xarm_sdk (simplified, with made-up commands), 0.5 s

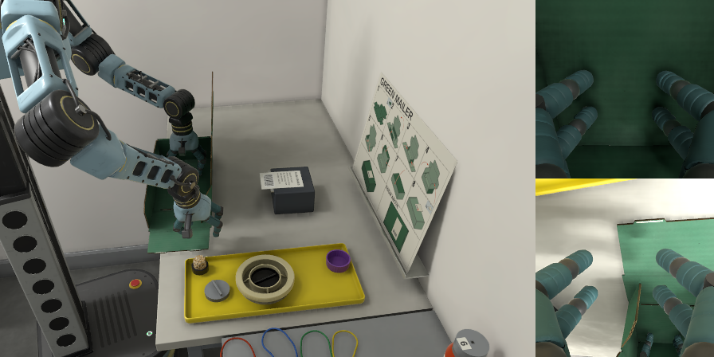R 316 -332 837, 24 25 -94, -89 44 -11, 52, tips 18 -34 131, 19 34 131, -19 34 131, -19 -34 131. L 367 -12 798, 0 0 -100, -94 33 0, 52, tips 19 34 131, 19 -34 131, -19 -34 131, -19 34 131. Base. Camera 115 -1198 1615, 33 74 -59, 91 -41 -1
right.set_servo_cartesian([315.7, -332.2, 837.2, -173.5, 19.0, -114.2])
right.set_gripper_position(395)
right.move_thumb(18.4, -34.2, 130.9)
right.move_index(18.6, 33.9, 131.3)
right.move_middle(-18.6, 34.3, 130.8)
right.move_ring(-18.6, -33.7, 130.8)
left.set_servo_cartesian([366.7, -12.4, 798.4, 179.9, 0.1, -109.3])
left.set_gripper_position(393)
left.move_thumb(18.6, 33.7, 131.0)
left.move_index(18.6, -34.2, 131.2)
left.move_middle(-18.6, -33.8, 131.3)
left.move_ring(-18.6, 34.1, 131.3)
base.move(0.0, 0.0, 0.0)

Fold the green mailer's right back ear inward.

right.set_servo_cartesian([319.4, -333.2, 838.5, -173.6, 18.9, -114.5])
right.set_gripper_position(399)
right.move_thumb(18.4, -34.0, 131.2)
right.move_index(18.6, 34.0, 131.1)
right.move_middle(-18.6, 34.1, 130.7)
right.move_ring(-18.6, -34.0, 130.8)
left.set_servo_cartesian([365.6, -11.3, 789.2, 180.1, 0.0, -109.3])
left.set_gripper_position(402)
left.move_thumb(18.6, 34.3, 131.1)
left.move_index(18.6, -33.8, 130.8)
left.move_middle(-18.6, -34.1, 131.3)
left.move_ring(-18.6, 33.7, 130.9)
